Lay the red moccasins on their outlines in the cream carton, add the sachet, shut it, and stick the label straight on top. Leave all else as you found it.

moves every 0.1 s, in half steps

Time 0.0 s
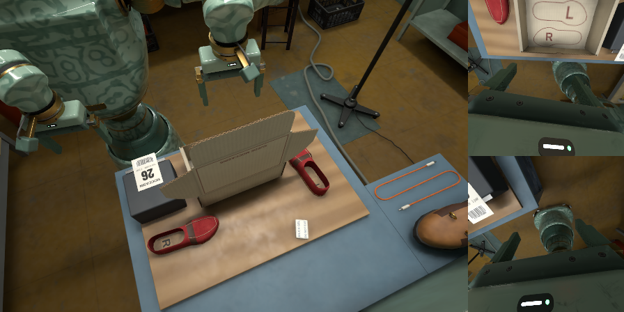C561 R401628335500600501402500481110e332563313 L492609353500600501402500481110e520577415

hold
R499492502e504476506 L499492502
R499478502e504430517 L499478502e499480502
R499462502e505402527 L499462502498500499500e499464504
R499450502498500499500e506400530 L499452504e497458501
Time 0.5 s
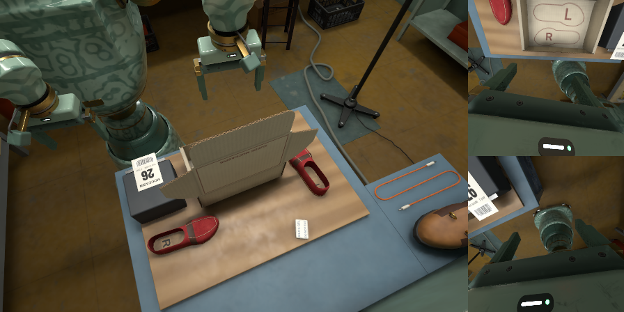C561 R401622335500600500402500481110e333550316 L492603353500600500402501481110e519572416

R499450502e504410529 L499450502e498458499
R498456499e504424525 L499456497e499460497
R499470497502500501500e506440519 L499470497e498464499
R500486500e508462514 L500488500502500501500e497476501
Re504482506 Le501490503
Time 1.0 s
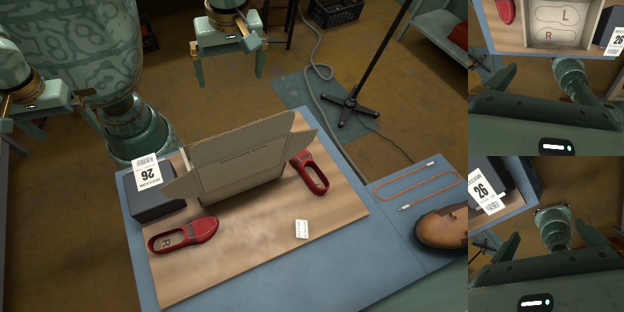C561 R401614335500600500402500481110e335531322 L492595353500600501402500480110e519562416

R500500500 L500500500
hold
hold
hold
B501504501
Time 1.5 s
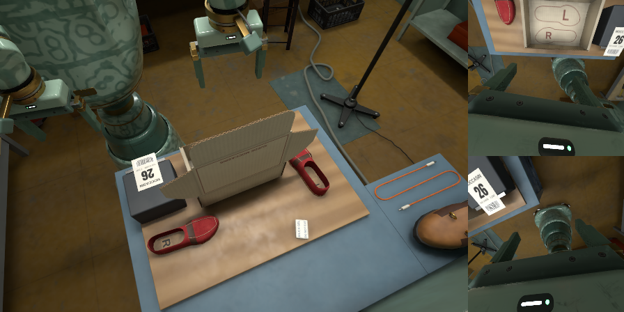C561 R401614335500600500402500481110e335531322 L492595353500600501402500480110e519562416

B503511503
B505520506
B507528509
B509535511
B511542513
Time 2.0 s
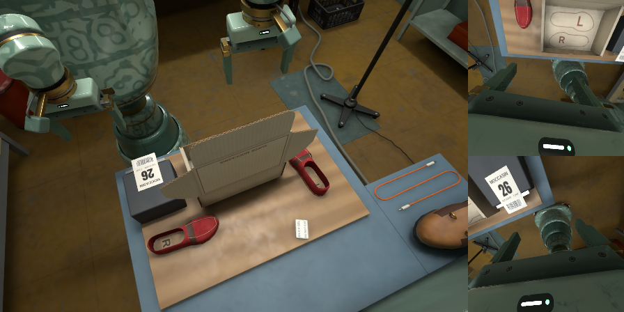C561 R418614335500600500403500478110e350531320 L509595356500600501403500477110e532562419

B512547514
B512552516
B513556517
B514558517
B514558517
